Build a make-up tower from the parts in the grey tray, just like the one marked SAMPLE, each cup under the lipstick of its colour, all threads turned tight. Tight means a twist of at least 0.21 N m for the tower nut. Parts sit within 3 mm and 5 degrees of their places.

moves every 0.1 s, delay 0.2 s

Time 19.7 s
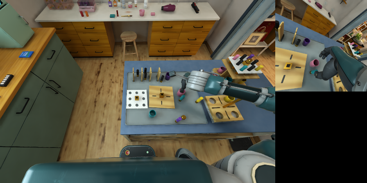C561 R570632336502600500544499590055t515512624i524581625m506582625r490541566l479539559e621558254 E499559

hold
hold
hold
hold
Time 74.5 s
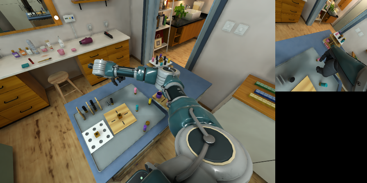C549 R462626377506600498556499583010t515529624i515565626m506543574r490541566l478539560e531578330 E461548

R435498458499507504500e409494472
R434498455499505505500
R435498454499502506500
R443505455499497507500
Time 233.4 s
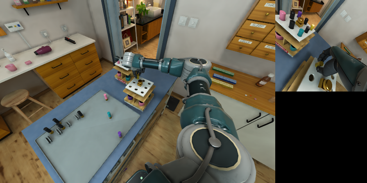C549 R503624400504600502548496587024t515527625i524565625m506568626r490542557l478541551e567564328 E461548

Rr500500504l500500502
Rr500500502l500500502
Rr500500502
hold
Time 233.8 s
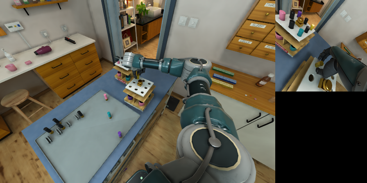C549 R504625400504600502548496587031t515524624i524569626m506570625r490541564l478540557e567564328 E461548

R493495491r500500502l500500502
R493487491499497500500i500501500r500499501
R490478490
R483470488l501499501
R471477484
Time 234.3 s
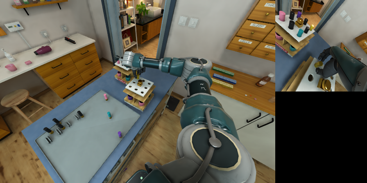C549 R504621399504600502549496587031t515524624i524570626m506570625r490540566l478540559e567563328 E461548

R456495479500496502500
R446513475499495502500
R444520474e432516510
R445521474499495502500e431516507
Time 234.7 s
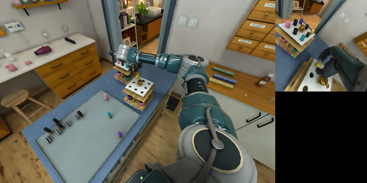C549 R492616396503600501548497588031t515524624i524570626m506570625r490540566l479539560e558564331 E461548

R445520473e431515503
R445520470500495502500e428516500
R443520469500494503500
R441519467499493503500
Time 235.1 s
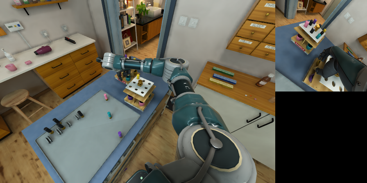C549 R473625391502600500548499588031t515524625i524570626m506570625r490540566l479539560e542568332 E461548

R440519465498492503500
R439519464499492503500
R440522461499491504500
R445524461499490504500e429514475
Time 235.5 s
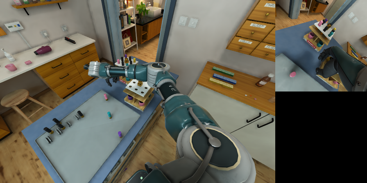C549 R454634385501600499547501588031t515524625i524570626m506570625r490540566l479539560e524574330 E461548

R454526462498489504500
R464523465
R472517464498489504500
R474507465
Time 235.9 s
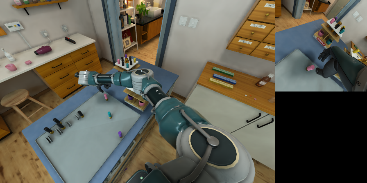C549 R441647381500600498546501589031t515524625i524570626m506570625r490540566l479539560e512579325 E461548

hold
hold
R472493462
hold
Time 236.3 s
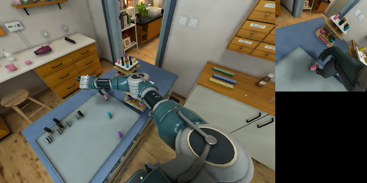C549 R441652382500600499547501588031t515524625i524570626m506570625r490540566l479539560e510581324 E461548

R472496461498487505500
R471501459498488506500
R471506458498488506500
R471508459
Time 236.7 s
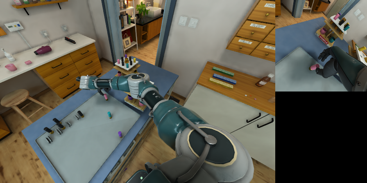C549 R440654381499600499547501588031t515524625i524570626m506570625r490540566l479539560e511582324 E461548

R472506461t500506500i500494500m500494500
R472500463t500511500i500488500m500489500
R472495463t500504499i499497499m500498499
Rt501511497i499495498m500496498r500501498l500500498
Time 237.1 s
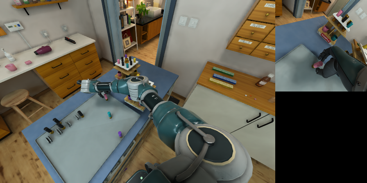C549 R440659380499600500547501588025t515527625i524567626m506567625r490540566l479539560e510584323 E461548

R471492461497487505500t500500499i500498500m500499500r500501500l500500499
R470492461t501507499i500494500m500494500r500500499
Rt501512496i499492498m500491497r500500498l500501498
R472488462t502519494i498491497m499490496r500500497l501500497
